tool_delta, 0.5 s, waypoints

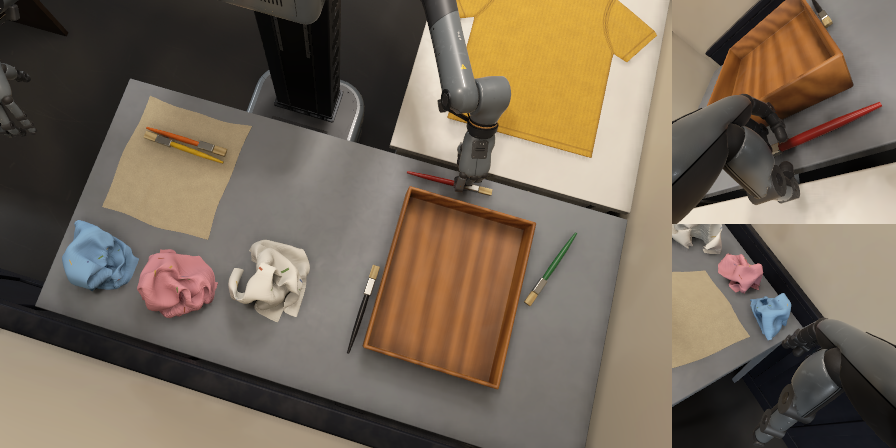R -649 964 456, 0 100 0, 13 0 -99, 96, tips 17 -13 122, 29 106 123, 6 107 125, -18 107 121. L 295 1139 360, 0 100 0, 2 0 100, 14, tips 17 -24 107, 26 -66 109, 6 -44 75, -13 -40 67. Base. Camera 1165, 0 98 20, 100 0 0

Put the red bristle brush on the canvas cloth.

R500500500 L502482504500500500498t500498499i500500500m500500500r500500500
